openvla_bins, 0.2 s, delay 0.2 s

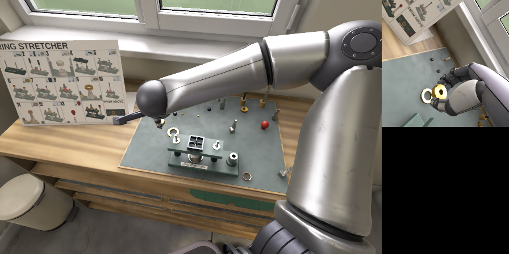R -93 -17 535, 0 62 78, -12 -78 62, 22, tips 13 22 104, 20 57 105, 5 56 105, -8 36 48. Base. Head -20 51. Camera 1348, 0 -63 -78

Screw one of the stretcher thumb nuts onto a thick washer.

138 134 120 127 115 111 21 128 128 128 128 128 128 128 128 128 128 128 128 128 128 128 128 128
